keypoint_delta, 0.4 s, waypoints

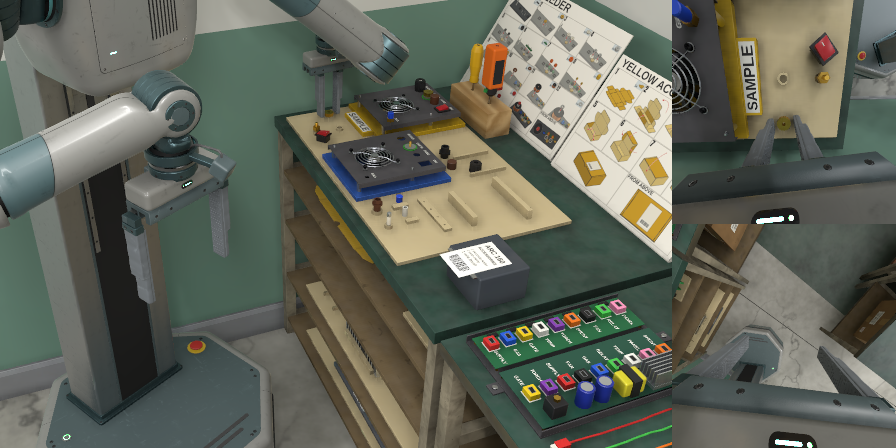R -206 727 940, 0 100 0, -64 0 -77, 128. L -9 998 1977, 0 100 0, -87 0 -49, 35. Base. Camera 1027, 1 57 82, 100 -1 0

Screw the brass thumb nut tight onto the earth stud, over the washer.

R500500500500500500500501500 L500503500512501508488500494
